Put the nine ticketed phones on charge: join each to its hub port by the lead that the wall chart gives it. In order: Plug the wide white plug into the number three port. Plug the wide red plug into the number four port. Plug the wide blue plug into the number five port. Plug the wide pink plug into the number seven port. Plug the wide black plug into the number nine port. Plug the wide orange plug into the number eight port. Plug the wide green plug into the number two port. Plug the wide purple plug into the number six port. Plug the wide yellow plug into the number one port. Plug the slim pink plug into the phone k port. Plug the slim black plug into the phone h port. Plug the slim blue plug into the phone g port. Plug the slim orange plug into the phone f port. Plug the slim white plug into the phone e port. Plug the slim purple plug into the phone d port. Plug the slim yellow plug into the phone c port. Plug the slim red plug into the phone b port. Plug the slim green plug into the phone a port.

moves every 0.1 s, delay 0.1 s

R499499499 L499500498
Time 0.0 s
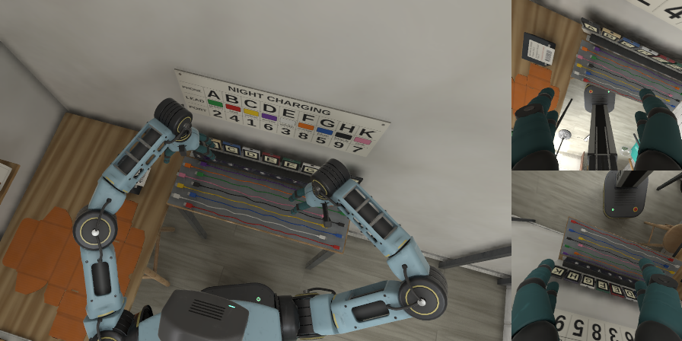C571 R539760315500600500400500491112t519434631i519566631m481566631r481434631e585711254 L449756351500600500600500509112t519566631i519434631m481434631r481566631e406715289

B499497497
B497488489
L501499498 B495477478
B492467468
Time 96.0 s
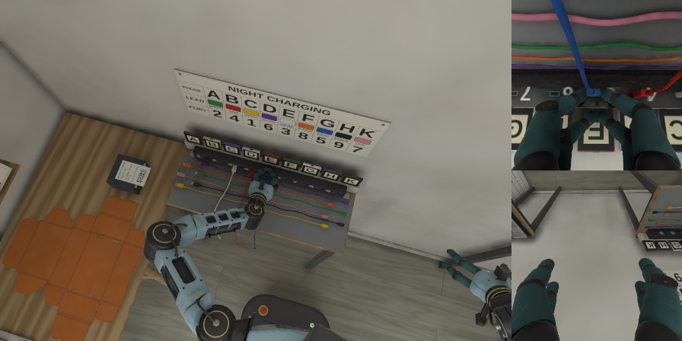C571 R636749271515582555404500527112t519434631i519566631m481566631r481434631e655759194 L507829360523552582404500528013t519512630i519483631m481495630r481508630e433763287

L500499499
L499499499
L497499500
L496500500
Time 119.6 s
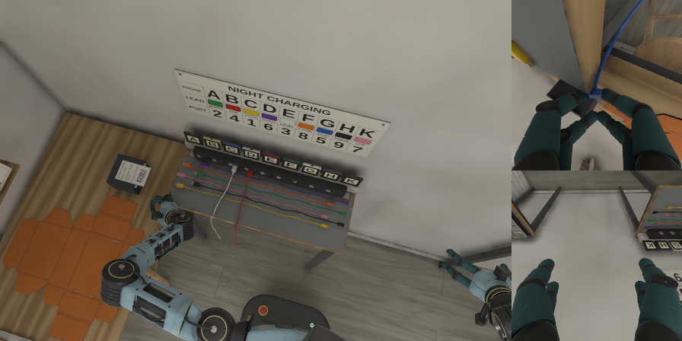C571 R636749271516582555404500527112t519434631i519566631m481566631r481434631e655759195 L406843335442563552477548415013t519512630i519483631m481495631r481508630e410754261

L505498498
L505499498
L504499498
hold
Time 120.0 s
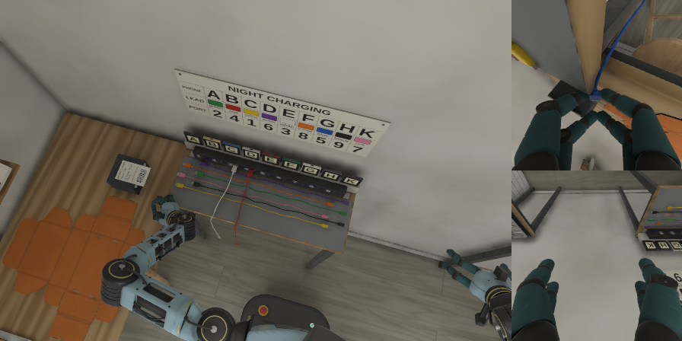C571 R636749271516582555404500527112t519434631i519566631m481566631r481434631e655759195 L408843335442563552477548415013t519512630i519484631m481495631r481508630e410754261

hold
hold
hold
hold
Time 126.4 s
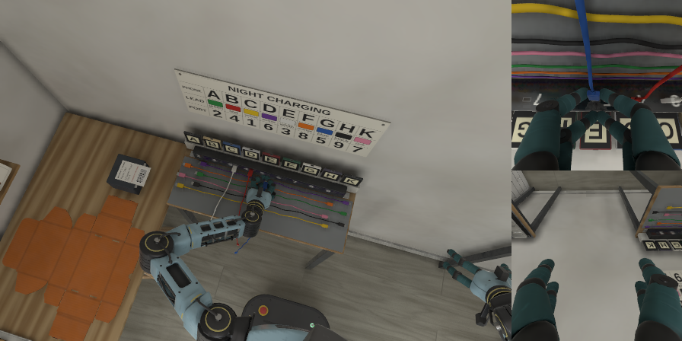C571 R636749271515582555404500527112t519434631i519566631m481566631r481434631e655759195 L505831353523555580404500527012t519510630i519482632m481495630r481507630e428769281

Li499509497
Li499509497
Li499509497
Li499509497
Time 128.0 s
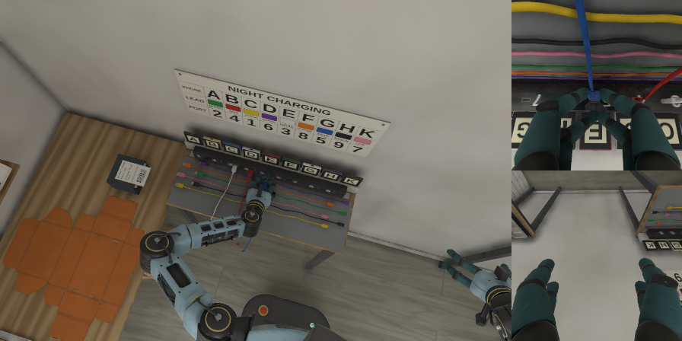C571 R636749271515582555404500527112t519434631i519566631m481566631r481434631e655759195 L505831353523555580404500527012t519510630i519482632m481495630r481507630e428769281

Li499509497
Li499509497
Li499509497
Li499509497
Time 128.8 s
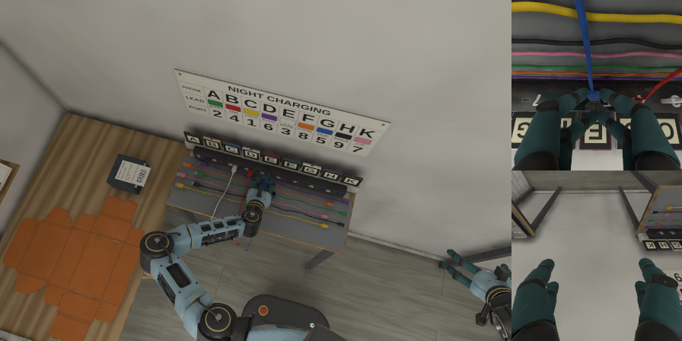C571 R636749271515582555404500527112t519434631i519566631m481566631r481434631e655759195 L505831353523555580404500527012t519510630i519482632m481495630r481507630e428769281

Li499509497
Li499509497
Li499509497
Li499509497
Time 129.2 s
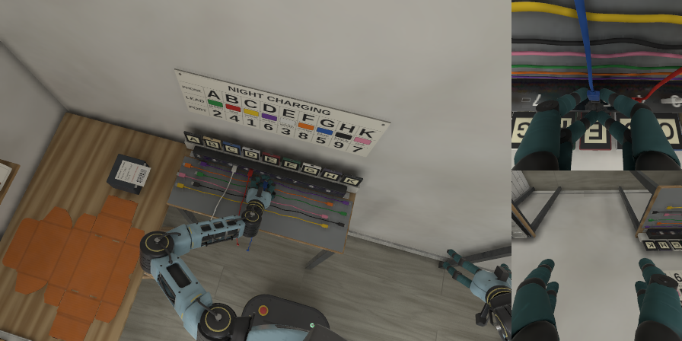C571 R636749271515582555404500527112t519434631i519566631m481566631r481434631e655759195 L505831353523555580404500527012t519510630i519482632m481495630r481507630e428769281

Li499509497
Li499509497
Li499509497
Li499509497
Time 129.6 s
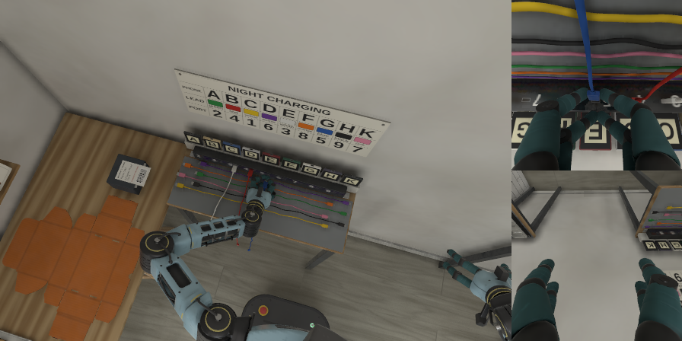C571 R636749271515582555404500527112t519434631i519566631m481566631r481434631e655759195 L505831353523555580404500527012t519510630i519482632m481495630r481507630e428769281

Li499509497
Li499509497
Li499509497
Li499509497
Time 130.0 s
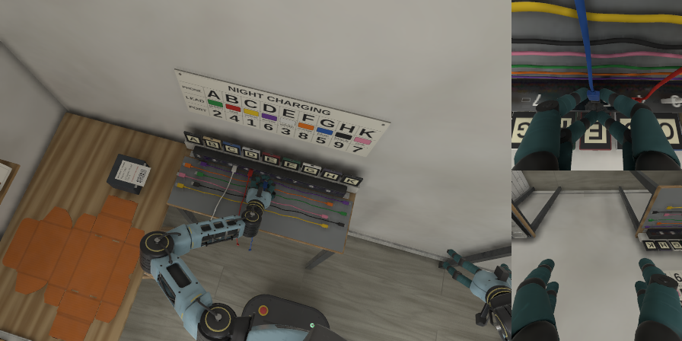C571 R636749271515582555404500527112t519434631i519566631m481566631r481434631e655759195 L505831353523555580404500527012t519510630i519482632m481495630r481507630e428769281

Li499509497
Li499509497
Li499509497
Li499509497
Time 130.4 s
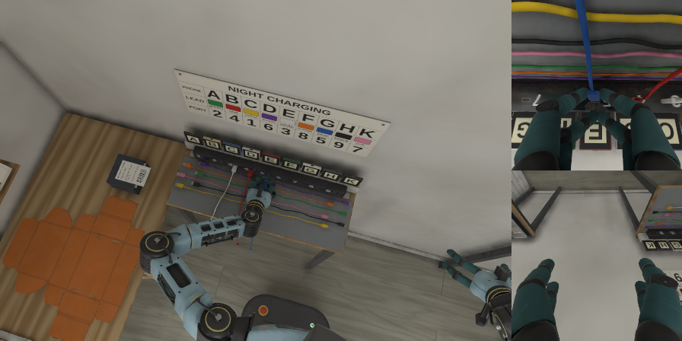C571 R636749271515582555404500527112t519434631i519566631m481566631r481434631e655759195 L505831353523555580404500527012t519510630i519482632m481495630r481507630e428769281

Li499509497
Li499509497
Li499509497
Li499509497
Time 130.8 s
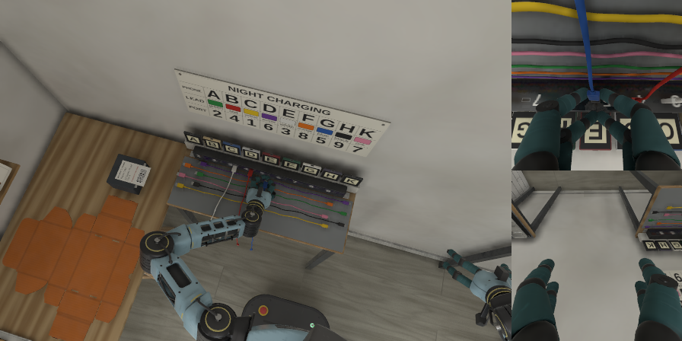C571 R636749271515582555404500527112t519434631i519566631m481566631r481434631e655759195 L505831353523555580404500527012t519510630i519482632m481495630r481507630e428769281

Li499509497
Li499509497
Li499509497
Li499509497
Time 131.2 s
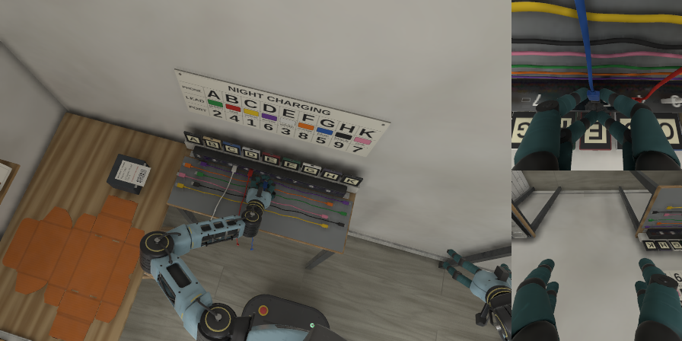C571 R636749271515582555404500527112t519434631i519566631m481566631r481434631e655759195 L505831353523555580404500527012t519510630i519482632m481495630r481507630e428769281

Li499509497
Li499509497
Li499509497
L500499500t500496498i499508497r500493497
L502497501497500501500t500497499i499508498m500506498r500494498
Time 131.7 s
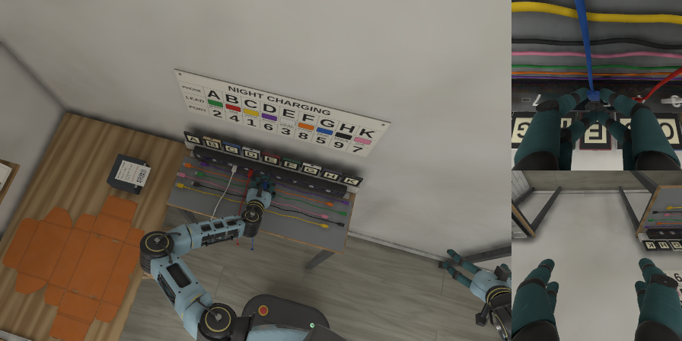C571 R636749271515582555404500527112t519434631i519566631m481566631r481434631e655759195 L505831353523555580404500527012t519510630i519482632m481495630r481507630e428769281

L504495503493501502500t500498499i499507498m500505498r500495498
L506493504490501503500i499507498
L507492505488501504500i499506498m500505498r500495498
L508491506487501504500t500498499i499506498m500504498r500496498
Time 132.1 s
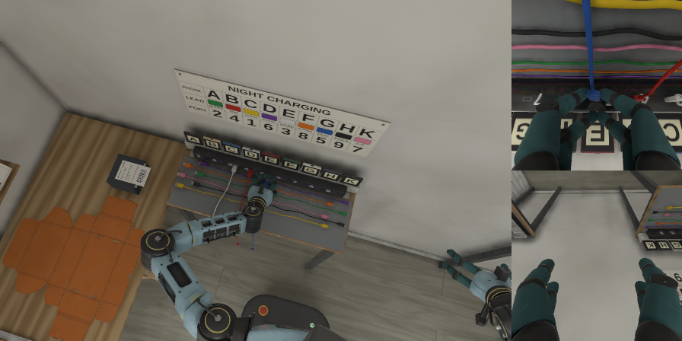C571 R636749271516582555404500527112t519434631i519566631m481566631r481434631e655759195 L506830354522561576404500528012t519511630i519482632m481495631r481507631e429768283

L507492506488501503500i499506498
L506494505492501502500i499506498
L503496504495501501500i499505498
L502497503
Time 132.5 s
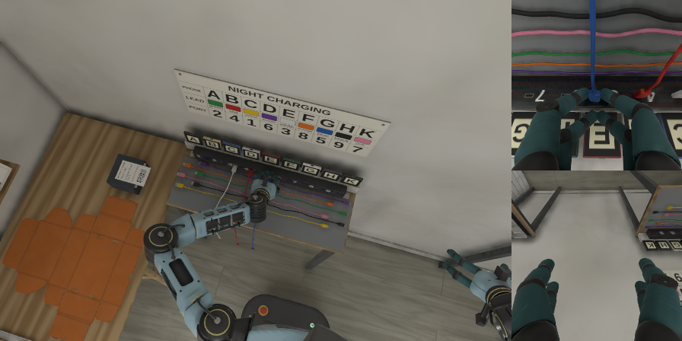C571 R636749271516582555404500527112t519434631i519566631m481566631r481434631e655759195 L508828356520570569404500529012t519511630i519483632m481495631r481508630e432765286

L501498503i499505498
L501499503
hold
L500499501i499505499r500496499
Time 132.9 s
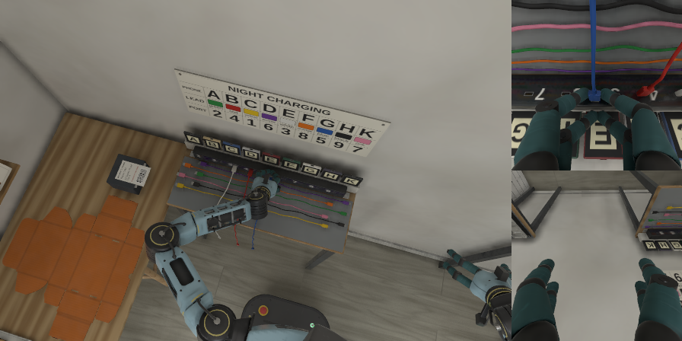C571 R636749271515582555404500527112t519434631i519566631m481566631r481434631e655759195 L509828357521571567404500529013t519511630i519483631m481495631r481508630e433764287

L499498500
hold
L499497499
L500497499
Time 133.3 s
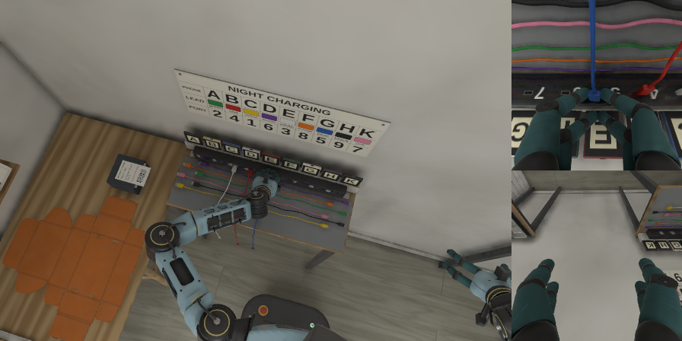C571 R636749271515582555404500527112t519434631i519566631m481566631r481434631e655759195 L509827357521571567404500529013t519511630i519483632m481495631r481508631e433764287

L500497500
L500497500
L499497499
L499497499
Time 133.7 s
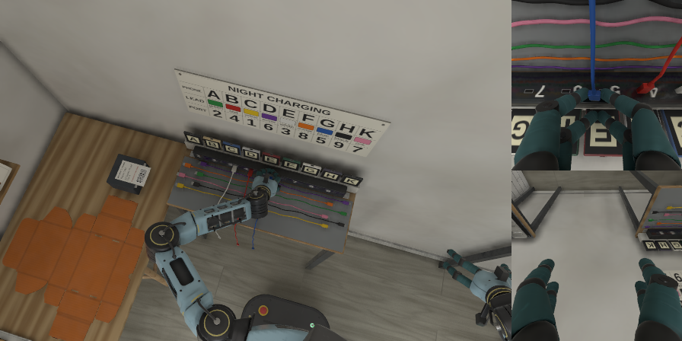C571 R636749271515582555404500527112t519434631i519566631m481566631r481434631e655759195 L509827357521571567404500529013t519511630i519483632m481495631r481508631e433764287

hold
hold
hold
hold
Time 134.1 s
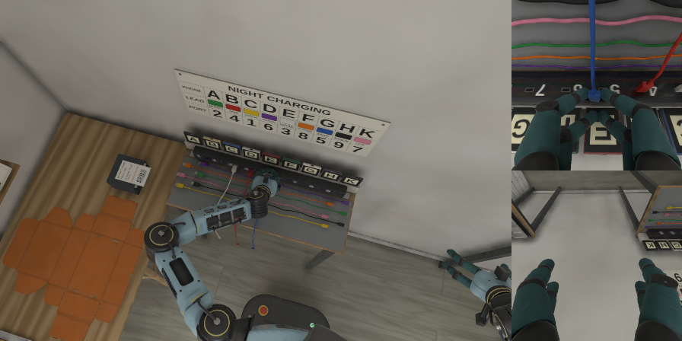C571 R636749271515582555404500527112t519434631i519566631m481566631r481434631e655759195 L509826357521571567404500529013t519511630i519483632m481495631r481508631e433764287

L500500500498500501500
L500501500496500502500
L500502500493500503500
L500503500492500503500
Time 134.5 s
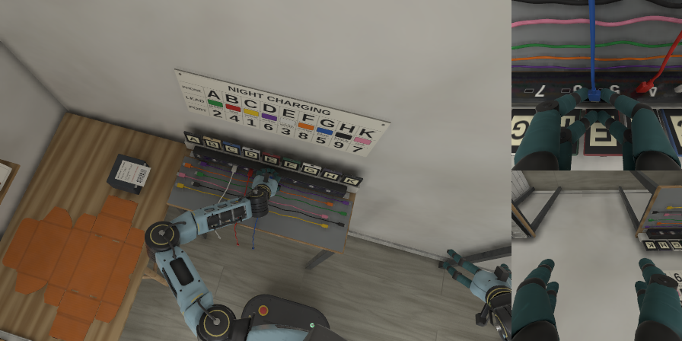C571 R636749271515582555404500527112t519434631i519566631m481566631r481434631e655759195 L509826357520573565404500529013t519511630i519483632m481495631r481508631e433764287

L500502500492500502500
L500502500494500502500
L500501501496500501500
L500500502
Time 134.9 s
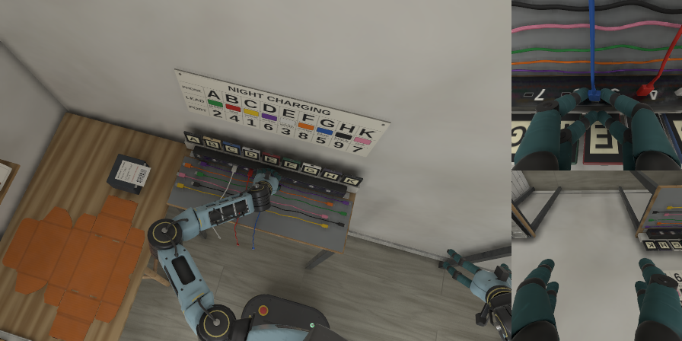C571 R636749271515582555404500527112t519434631i519566631m481566631r481434631e655759195 L509827357518578559404500529013t519511630i519483632m481495631r481508631e435763289

hold
L500499501
hold
L500499501
